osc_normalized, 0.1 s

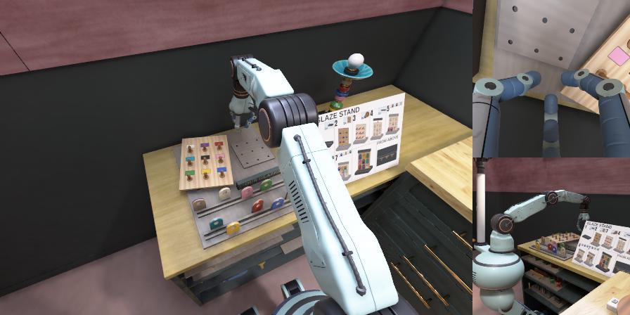R 663 -98 130, 0 0 -100, 18 98 0, 28, tips 0 -22 146, 19 11 146, -19 11 146. Base. Camera 45 181 697, 61 -25 -75, -38 -92 0

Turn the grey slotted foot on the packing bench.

[0.000, 0.000, 0.000, 0.000, 0.000, 0.000, 0.60, 0.000, 0.000, 0.000, 0.000, 0.000, 0.000, 0.000, 0.000, 0.000, 0.001, -0.099, 0.000]
